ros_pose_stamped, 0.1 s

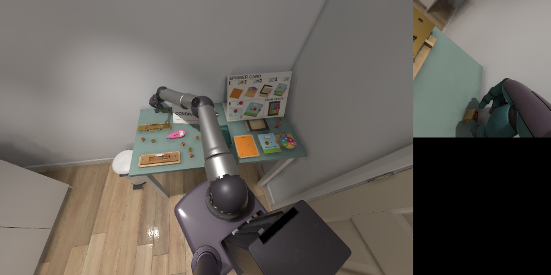R 840 -3 40, 24 -26 -93, 72 69 0, 16, tips 15 25 124, 15 69 126, 6 44 74, -10 40 66, -22 39 60. Base. Head -32 56. Camera 4 115 794, 47 -30 -83, -53 -85 0
pose: {position: {x: 0.8395, y: -0.0032, z: 0.0398}, orientation: {x: 0.387, y: 0.904, z: -0.073, w: 0.166}}
gripper: {position: 0.0164}
thumb: {thumb_x: 0.0152, thumb_y: 0.0248, thumb_z: 0.1245}
index: {index_x: 0.0154, index_y: 0.0689, index_z: 0.1258}
middle: {middle_x: 0.0063, middle_y: 0.0436, middle_z: 0.0740}
ring: {ring_x: -0.0099, ring_y: 0.0402, ring_z: 0.0659}
little: {little_x: -0.0216, little_y: 0.0387, little_z: 0.0599}
base: {forward: 0.0000, left: 0.0000, turn_left: 0.000}
head: {pan: -0.563, tilt: 0.976}

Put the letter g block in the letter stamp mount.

pose: {position: {x: 0.8392, y: -0.0037, z: 0.0264}, orientation: {x: 0.387, y: 0.904, z: -0.073, w: 0.166}}
thumb: {thumb_x: 0.0154, thumb_y: 0.0249, thumb_z: 0.1245}
index: {index_x: 0.0154, index_y: 0.0693, index_z: 0.1257}
middle: {middle_x: 0.0062, middle_y: 0.0438, middle_z: 0.0734}
ring: {ring_x: -0.0099, ring_y: 0.0401, ring_z: 0.0658}
little: {little_x: -0.0211, little_y: 0.0387, little_z: 0.0595}
base: {forward: -0.0002, left: -0.0002, turn_left: 0.000}
